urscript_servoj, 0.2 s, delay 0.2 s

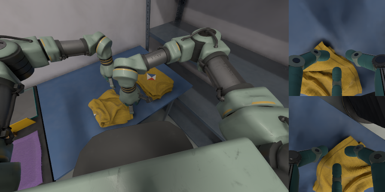R joints 91 15 -98 119 -125 99 138, 375 -6 80, 2 1 -100, -42 91 0, 34, tips 0 -27 146, 21 12 145, -21 12 145. L joints 96 18 -107 81 -108 91 -31, 551 75 78, -3 -1 -100, 42 -91 -1, 32, tips 0 26 145, 20 -11 145, -20 -11 145. Torso joints 326. Base. Head -12 54. Camera 98 -14 550, 57 -12 -82, -20 -98 0
servoj([1.5908, 0.2666, -1.7053, 2.0736, -2.1773, 1.7359, 2.4118]) # right
rq_move(194) # right
set_thumb([0.000, -0.027, 0.146]) # right
set_index([0.021, 0.012, 0.145]) # right
set_middle([-0.021, 0.012, 0.145]) # right
servoj([1.6759, 0.3080, -1.8639, 1.4127, -1.8792, 1.5941, -0.5397]) # left
rq_move(198) # left
set_thumb([0.000, 0.026, 0.145]) # left
set_index([0.020, -0.011, 0.145]) # left
set_middle([-0.020, -0.011, 0.145]) # left
set_torso([0.326])
set_base([0.000, 0.000, 0.0000])
set_head([-0.2020, 0.9502])

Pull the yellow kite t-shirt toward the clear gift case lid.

servoj([1.5326, 0.2286, -1.7393, 2.0941, -2.2372, 1.7267, 2.4831]) # right
rq_move(190) # right
set_thumb([0.000, -0.027, 0.147]) # right
set_index([0.023, 0.013, 0.147]) # right
set_middle([-0.023, 0.013, 0.147]) # right
servoj([1.6333, 0.3422, -1.8838, 1.4227, -1.9119, 1.5459, -0.5330]) # left
rq_move(190) # left
set_thumb([0.000, 0.026, 0.146]) # left
set_index([0.023, -0.013, 0.146]) # left
set_middle([-0.023, -0.013, 0.146]) # left
set_base([0.000, 0.000, -0.0003])
set_head([-0.2039, 0.9500])
